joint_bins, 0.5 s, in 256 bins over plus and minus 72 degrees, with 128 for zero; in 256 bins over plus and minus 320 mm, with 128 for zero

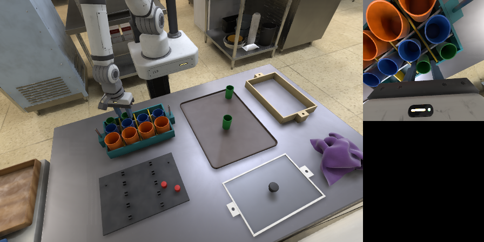R joints 37 32 129 0 19 -8, 381 -244 63, 0 0 -100, -50 -87 0, 37. Torso joints 493. Base. Camera 990 -162 649, -62 17 -76, 35 93 -7

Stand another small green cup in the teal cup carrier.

128 129 128 128 128 128 119 128 128 128 128
